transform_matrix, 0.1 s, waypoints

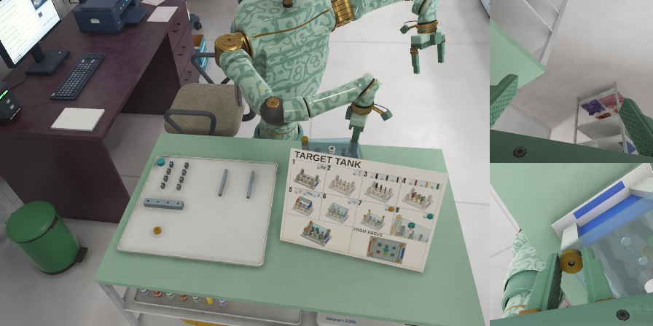R 484 15 113, -2 -1 -100, 61 -79 0, 23. L 428 378 231, 38 0 -92, 0 100 0, 110. Base. Camera 1189 -738 1056, -62 28 -73, 49 87 -8
right matrix: 0.793 0.609 -0.016 0.484 0.609 -0.793 -0.006 0.015 -0.017 -0.005 -1.000 0.113; gripper: 0.023
left matrix: -0.923 -0.003 0.385 0.428 -0.004 1.000 -0.003 0.378 -0.385 -0.004 -0.923 0.231; gripper: 0.110
base: 0.000 0.000 0.000

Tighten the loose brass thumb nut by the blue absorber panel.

right matrix: 0.977 -0.213 -0.016 0.484 -0.213 -0.977 0.010 0.015 -0.018 -0.006 -1.000 0.113; gripper: 0.000
left matrix: -0.926 0.003 0.378 0.428 0.003 1.000 -0.002 0.378 -0.378 -0.001 -0.926 0.231
base: 0.000 0.000 0.001
